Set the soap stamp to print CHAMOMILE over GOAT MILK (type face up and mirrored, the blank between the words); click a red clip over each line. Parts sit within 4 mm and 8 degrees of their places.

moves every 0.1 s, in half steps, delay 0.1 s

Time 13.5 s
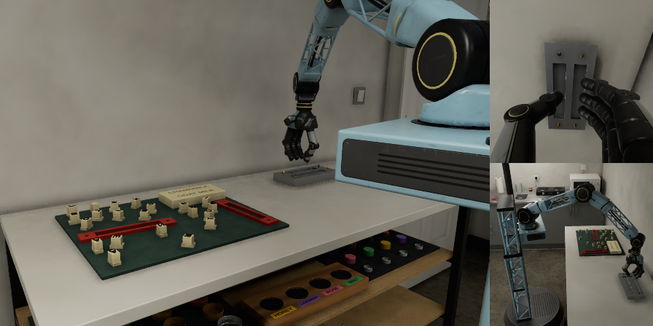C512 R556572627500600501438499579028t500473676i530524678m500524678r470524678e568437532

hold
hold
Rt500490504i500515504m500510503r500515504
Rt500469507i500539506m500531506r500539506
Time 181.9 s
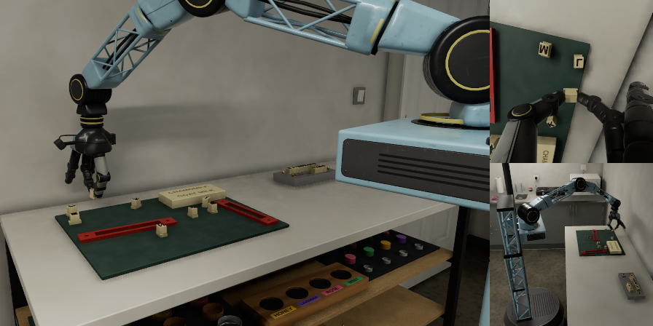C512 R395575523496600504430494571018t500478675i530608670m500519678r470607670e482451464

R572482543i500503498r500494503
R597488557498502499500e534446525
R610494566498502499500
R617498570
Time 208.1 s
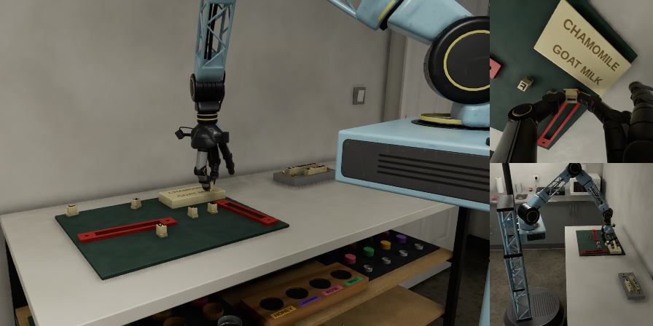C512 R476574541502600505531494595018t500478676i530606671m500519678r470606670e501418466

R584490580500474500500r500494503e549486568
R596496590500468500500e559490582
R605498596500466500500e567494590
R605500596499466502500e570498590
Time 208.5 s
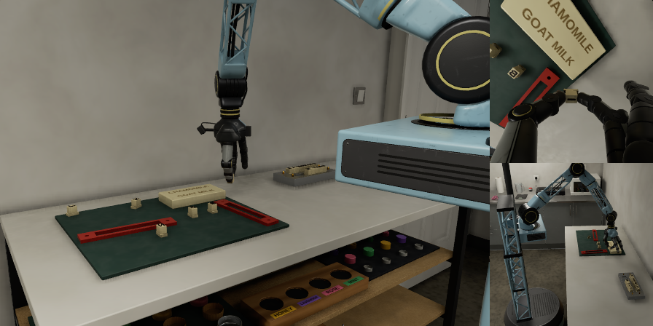C512 R495572559501600505510494599018t500478676i530601673m500519678r470600673e512416482

R603500594500466500500e572502586
R603500594500466500500e575506583
R603500594500466500500
R605502596500466500500
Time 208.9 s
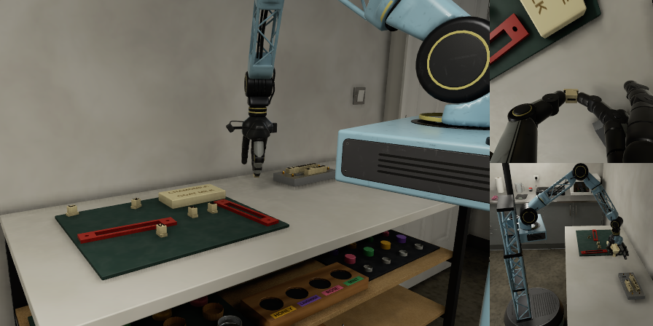C512 R516572579499600505484495599018t500478676i530601673m500519678r470600673e528418500

R602504596500466500500
R602504596500466500500
R603502594502468501500
R602504592502468501500
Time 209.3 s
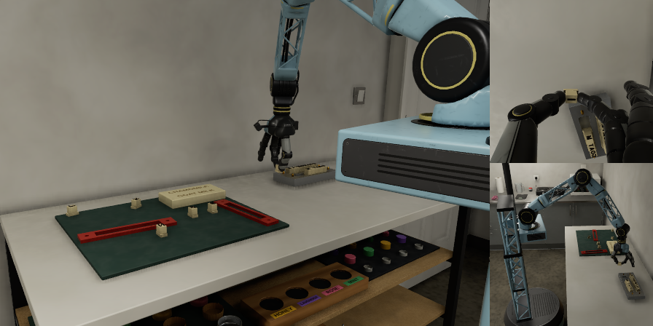C512 R537573600498600504460495592018t500478676i530601673m500519678r470600673e545423515

R596504587502468501500
R586504581500472500500e565538550
R566502563500478500500e550532538
R550502545502484501500e537524524
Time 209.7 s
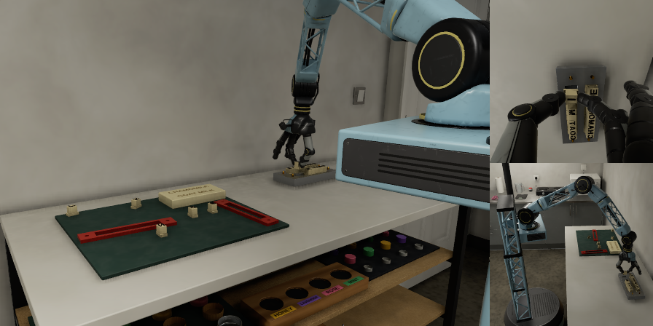C512 R554574616497600503442496582018t500478676i530601673m500519678r470600673e559430526

R528500526e523512513
R512502510502496501500
R502512504
R500522500
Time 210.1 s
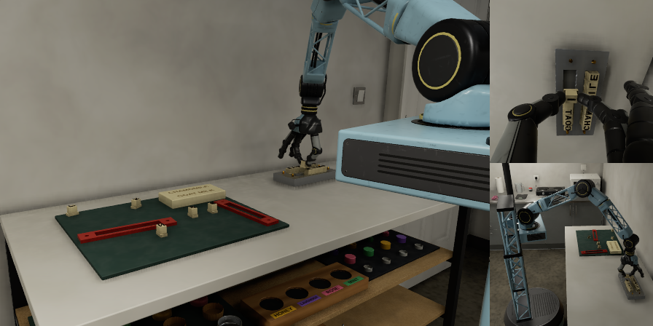C512 R558575620496600504439495579018t500478676i530601673m500519678r470600673e562433528

R498524499
R498518499
R500510500
hold
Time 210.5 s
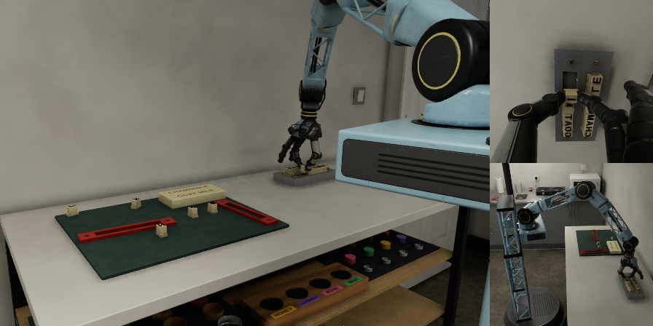C512 R558579620496600504439495579018t500478676i530601673m500519678r470600673e562435530

R500500500
hold
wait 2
R502504497503500499500
R505508496506498499500
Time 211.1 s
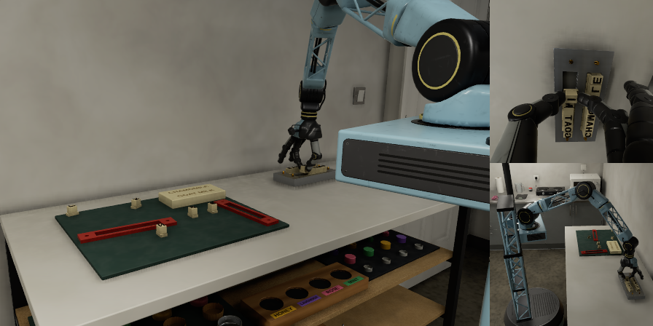C512 R558579620496600505439494579018t500478676i530601673m500519678r470600673e562435529

R503510495
R503508499
R500508500
R502508501
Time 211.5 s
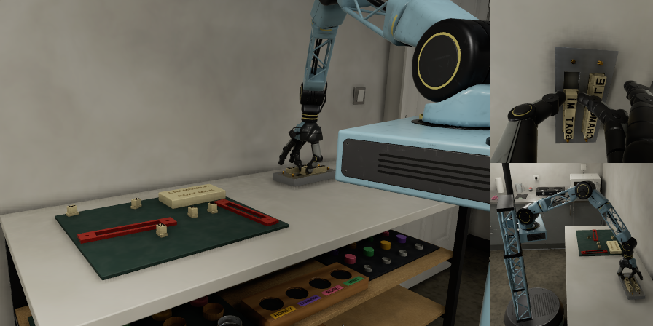C512 R559581620497600507438493578018t500478676i530601673m500519678r470600673e562435530

R502508501
R502506501
hold
R500502500
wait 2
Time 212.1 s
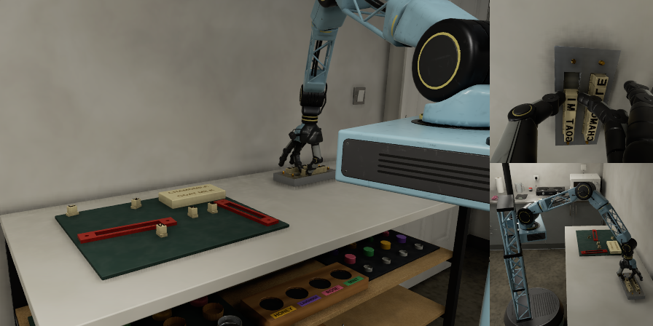C512 R559583620497600506438493578018t500478676i530601673m500519678r470600673e562436530

Rt500502500m500496499
Rt500499500m500499500
Rm500501500
Rt500499500
Rt500498500m500501499
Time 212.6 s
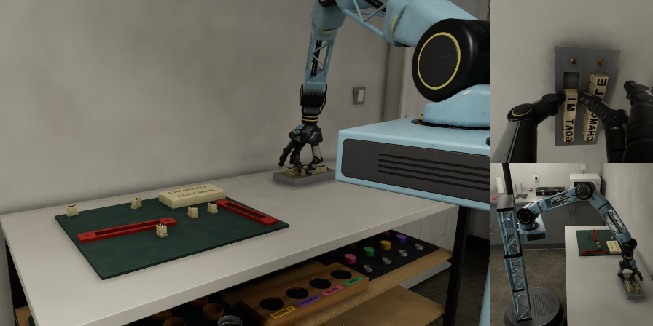C512 R559583620497600506438493578020t500478675i530601673m500521679r470600673e562436530

hold
Rt500496500m500502499
Rt500495500m500502500
Rt500495501
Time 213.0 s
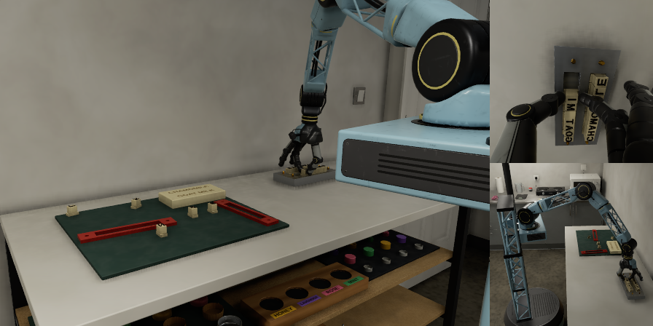C512 R559583620497600507438493578023t500476675i530601673m500523677r470600673e562436530

Rt500495501
R500496500
R500488500t500496501
R500474500t500499501i500503498r500503498
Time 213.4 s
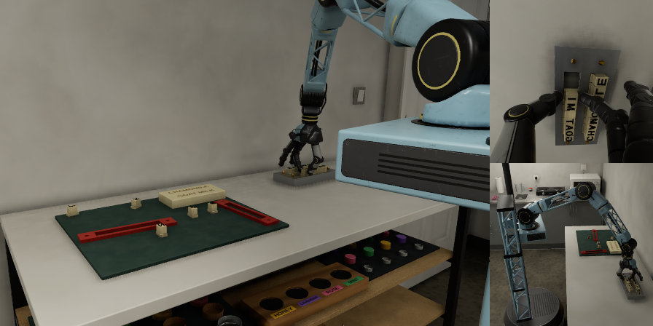C512 R559582620497600507438493578028t500472676i530601673m500523678r470600673e562435530

R500462500t500501500i500513492r500512493
R493464496500502500500t500502500i500516490r500514491
R482476491500504500500i500514490r500513492
R461486479500508500500i500511492r500510493
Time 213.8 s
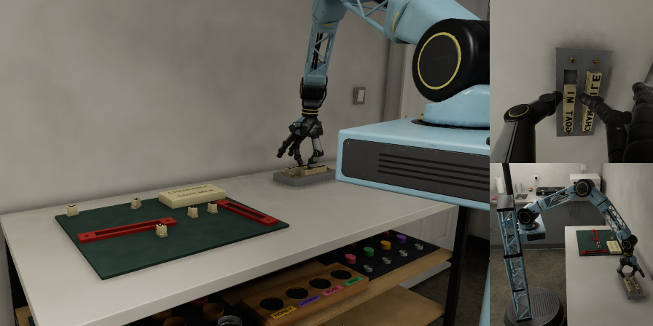C512 R558575619497600507439492579027t500473676i530616664m500523678r470614665e562431527

R438492464498512499500i500508494r500508494
R413494450498518499500i500505496r500507494
R392496438500524500500r500505496
R379498432500526500500
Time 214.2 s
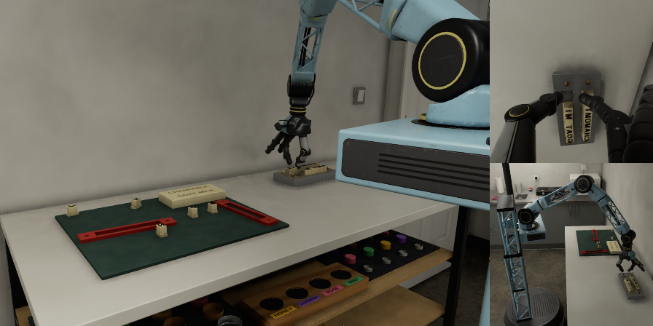C512 R541574609497600507450493586027t500474676i530624658m500524678r470623658e550426520

R377500428498526499500i500501499e403490443
R377500428498526499500
R376500430500526500500i500502498
R378498431500524500500
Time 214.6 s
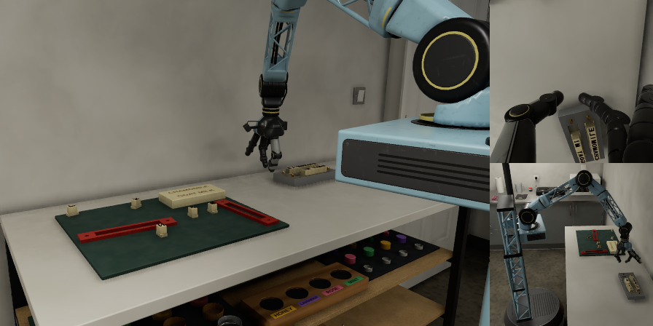C512 R516574594499600507468493594027t500474676i530623659m500524678r470624657e531425508

R379500429498524499500
R377502428498526499500
R376502430500526500500
R378500431500526500500e422516429
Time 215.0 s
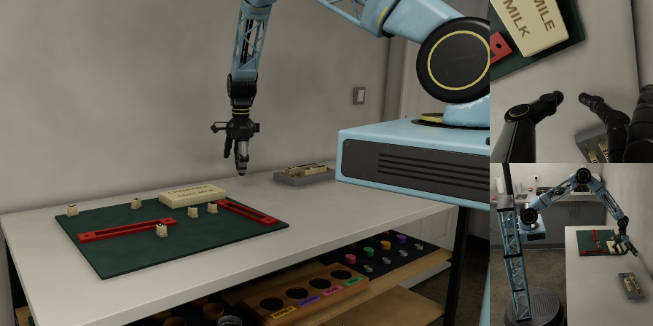C512 R490574579501600507486494599027t500474676i530623659m500524678r470624657e514426494

R379500429500526500500e425520429
R377504428500526500500e431524430
R378504431499524502500e435528431
R378504431499524502500e438534435
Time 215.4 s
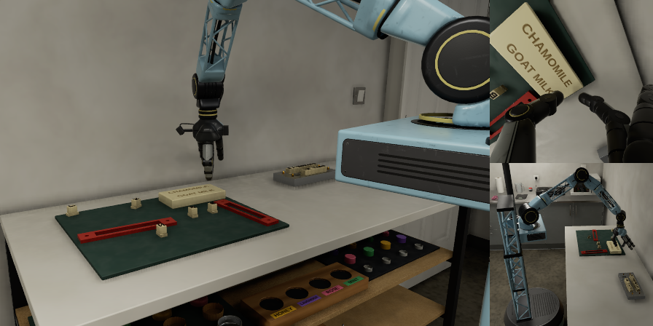C512 R465574564501600506505494600027t500474676i530623659m500524678r470624657e500431479

R379508429500526500500
R379508429500526500500
R379510429499526502500
R379508432501526503500
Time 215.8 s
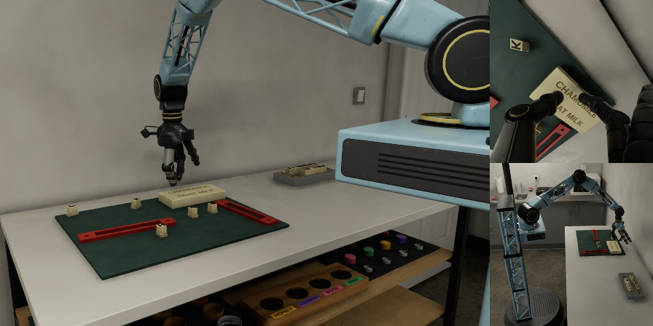C512 R440576549503600505524494597027t500474676i530623659m500524678r470624657e488440467

R378510431502524501500
R377510428500524500500
R379510429499526502500
R379508432501526503500e464570460
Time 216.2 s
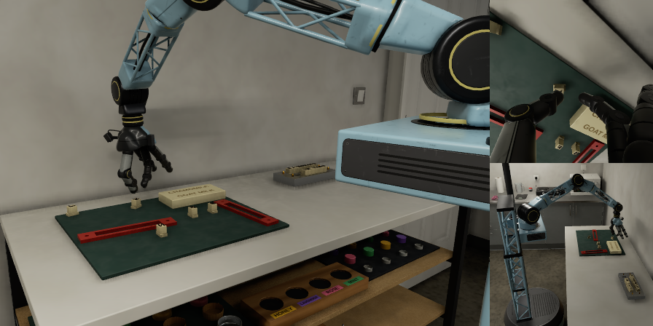C512 R415578534504600505542494591027t500474676i530623659m500524678r470624657e480452457

R379508429501526503500
R383508430501524503500
R392508438501522503500
R411506450499520502500
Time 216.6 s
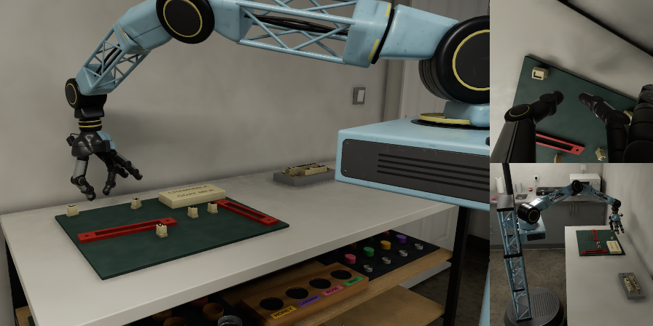C512 R390579520504600505558494581027t500474676i530623659m500524678r470624657e474469452

R432504462499516502500
R455502477
R476500489501504503500
R492500497499502502500
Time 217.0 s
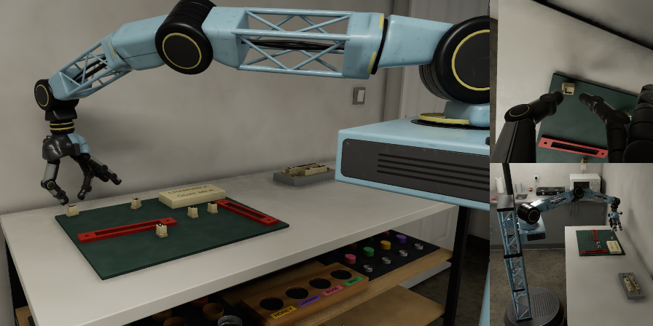C512 R380580514504600505564494577027t500474676i530623659m500524678r470624657e473480454

R497500501
hold
hold
hold
hold
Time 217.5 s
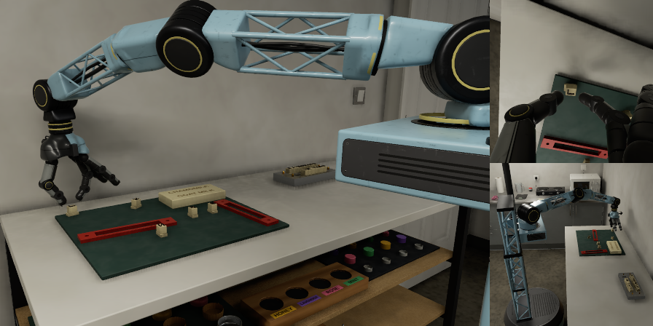C512 R380580514504600504564495577027t500474676i530623659m500524678r470624657e473480455

hold
hold
R501500503
hold
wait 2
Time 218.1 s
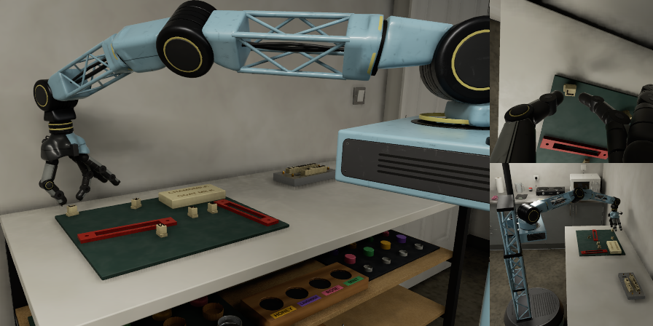C512 R380580514504600504564495577027t500474676i530623659m500524678r470624657e473480455

Rt500498500m500502500
Rt500495500m500505500
Rm500505500
hold
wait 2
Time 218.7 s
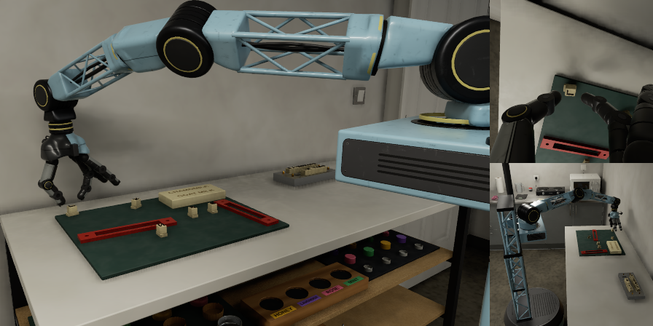C512 R380580514504600504564495577037t500469676i530623659m500529678r470624657e473480455

hold
R502514501500508500500t500504500i500502498m500497500
R502530501500514500500t500505500m500495500
R503536502500510500500t500505500
R502526501t500505500m500495500
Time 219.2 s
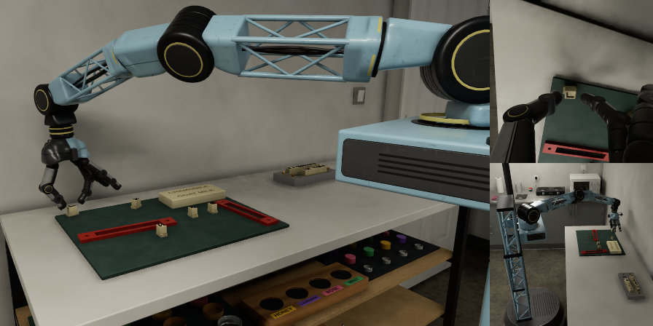C512 R380585514504600504569494572029t500473676i530622659m500525678r470624657e473484456

R501512498t500505500m500495500
Rt500505500
Rt500505500m500495500
Rt500502500m500495500
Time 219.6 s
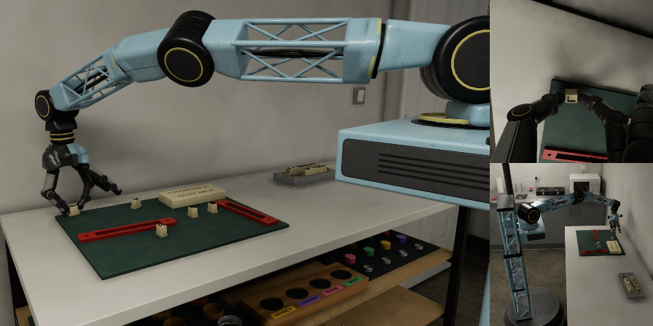C512 R380586514504600504569495572019t500478676i530622659m500520679r470624657e473485456

Rt500502499i500502498m500496499r500499501
R502498501t500505498i500498501m500493497r500494505
R500488500i500495504r500493506
R500474500t500506498i500494505m500492497r500492506
R500456500i500496503r500492506
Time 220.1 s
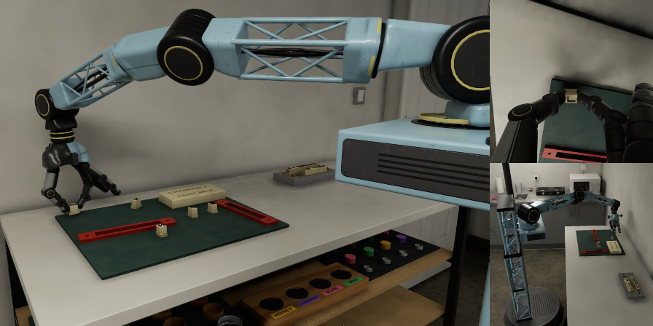C512 R380584514504600504569495572018t500478676i530614666m500519678r470617663e473483455

R502448501r500492506
R510452507500498500500i500498501r500492505
R526464515500496500500i500498502r500492505
R551474529500490500500i500496502r500492505e504436479
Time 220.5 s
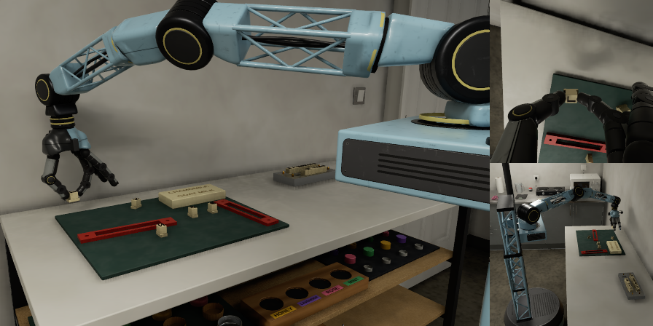C512 R382575516503600504568495573018t500478676i530611668m500519678r470607670e473474454

R573480541500484500500i500496503r500493504
R595488556500478500500i500496502
R610492566501474498500
R620496569501472498500
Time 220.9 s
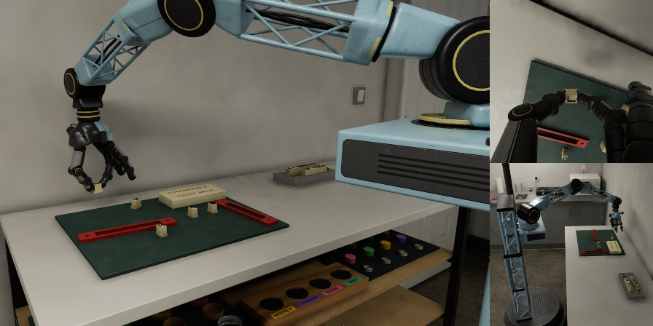C512 R401572527502600504556495583018t500478676i530606671m500519678r470601673e477457452

R619498567501472498500i500497502
R621498568499474497500i500495502e533440534
R620498569499474497500e534448539
R620498569500474500500e538450547
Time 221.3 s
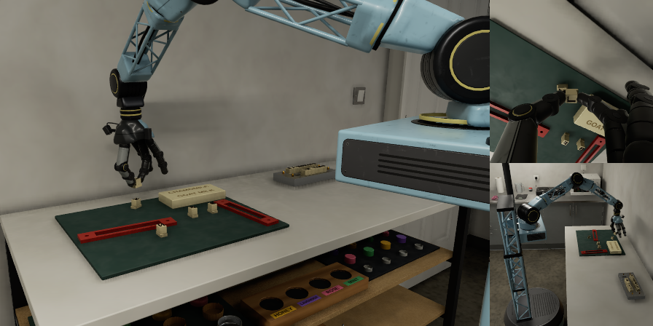C512 R425572541502600505539495592018t500478676i530601673m500519678r470601673e484443459

R619500567500472500500
R618498568501472498500
R620498569499474497500
R620500569498474499500
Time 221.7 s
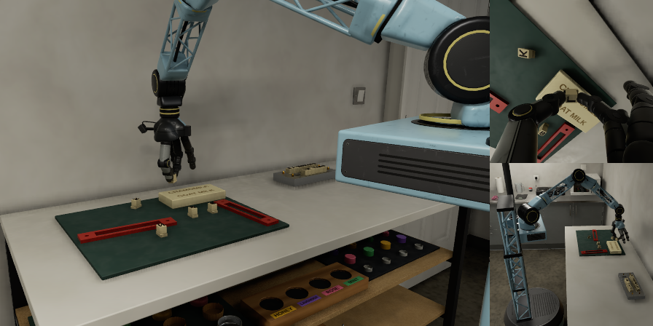C512 R450572555501600505519495598018t500478676i530600673m500519678r470601673e494434471

R620500569500474500500
R620500569500474500500e555474562
R619500567498472499500
R621502568499472497500
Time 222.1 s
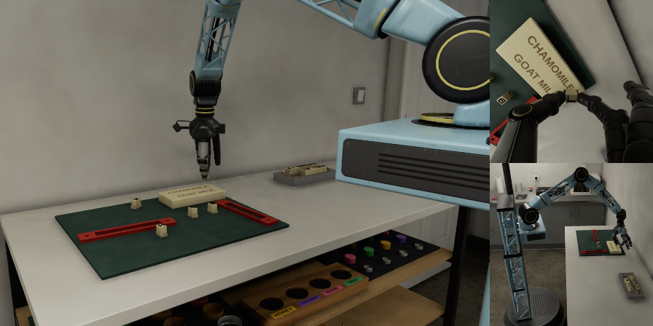C512 R474572570500600505499495600018t500478676i530600673m500519678r470601673e506428485

R620502569501474498500
R619502567500474500500
R618502568500474500500
R620502569500474500500
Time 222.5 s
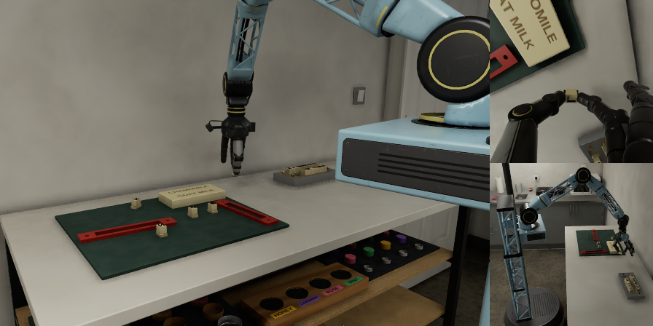C512 R499573585499600505479495598018t500478676i530600673m500519678r470601673e520425500

R619502567500474500500
R621500568500474500500e578504559
R620502569500474500500e580508557
R620504569500474500500e582512557
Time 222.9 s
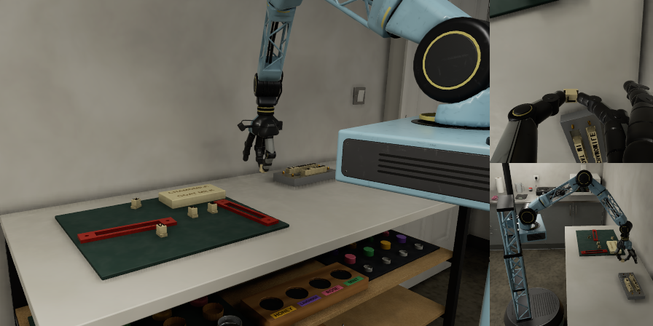C512 R524574599498600505461495592018t500478676i530600673m500519678r470601673e537426513

R619502567500474500500e582514554
R612500562500474500500e579516547
R599502556502476501500e571518542
R578502545502482501500
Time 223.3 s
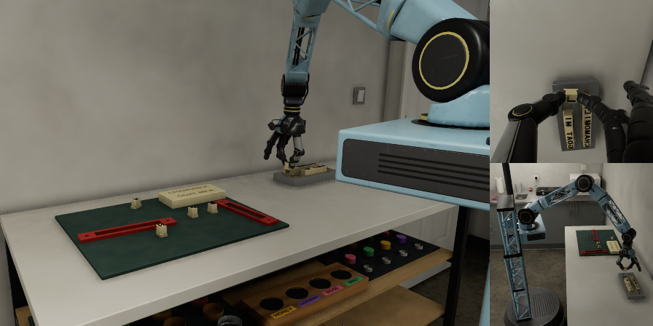C512 R547574613497600504444495583018t500478676i530600673m500519678r470601673e553429523

R556500532500488500500
R531498518
R514502507500498500500
R506512502
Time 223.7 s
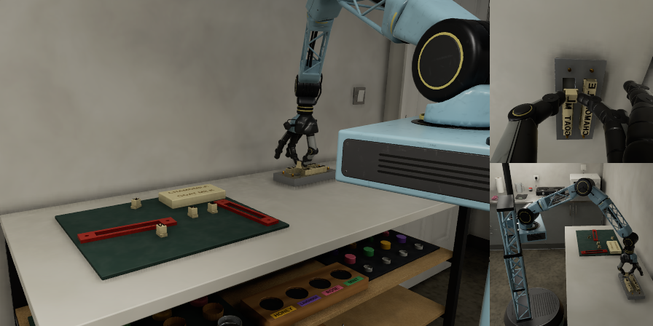C512 R555574617497600504439495579018t500478676i530600673m500519678r470601673e559431526

R502522501
R498524499
R498518499501498498500
R500508500
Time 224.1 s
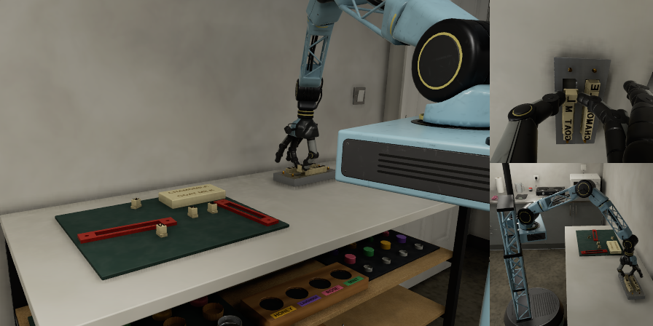C512 R555579617497600504439495579018t500478676i530600673m500519678r470601673e559434528

R500504500
hold
hold
hold
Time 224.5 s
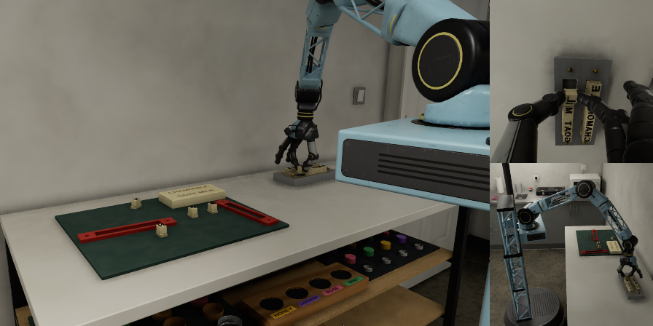C512 R555579618497600504439495579018t500478676i530600673m500519678r470601673e559434528

hold
hold
hold
R499498497
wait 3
R503506499
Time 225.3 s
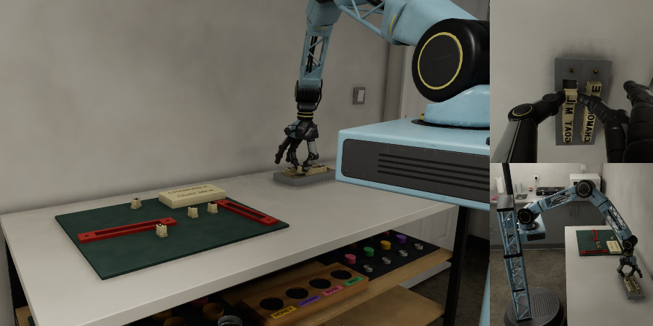C512 R555579617497600504439495579018t500478676i530600673m500519678r470601673e559434528

R504510498502502501500
R504512498
R501508498
R500508500
